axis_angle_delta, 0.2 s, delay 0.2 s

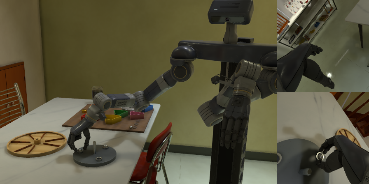R 505 -518 39, 0 0 -100, 81 -59 0, 27, tips 15 26 124, 24 68 125, 6 68 125, -10 41 59, -22 41 54. L 494 144 243, 0 0 -100, -100 -1 0, 96, tips 15 12 123, 21 -106 124, 4 -106 125, -12 -107 122, -28 -104 102. Base. Camera 1435 371 627, -82 -51 -25, -53 85 1

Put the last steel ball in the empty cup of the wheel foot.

right position: -0.1 0.0 0.8; gripper: 2.9; thumb: 0.0 -0.1 0.0; index: 0.0 0.0 0.0; middle: 0.0 0.0 0.0; ring: 0.0 0.0 0.5; little: 0.1 -0.1 0.5
left position: 0.0 0.0 0.0
base: 0.0 0.0 0.0
